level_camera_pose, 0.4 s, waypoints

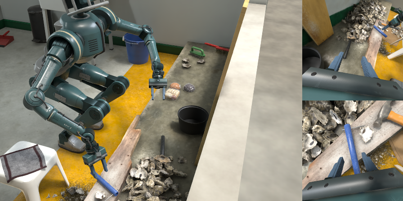R -233 1174 1104, 25 94 -25, -71 0 -70, 55. L 62 1038 1587, 3 60 -80, -100 0 -4, 55. Camera 1453, 1 55 83, 100 -2 0
R442794526525594475429500430055 L516759647503560420400500496055

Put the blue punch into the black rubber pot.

R446803521525594475429500430055 L516760647
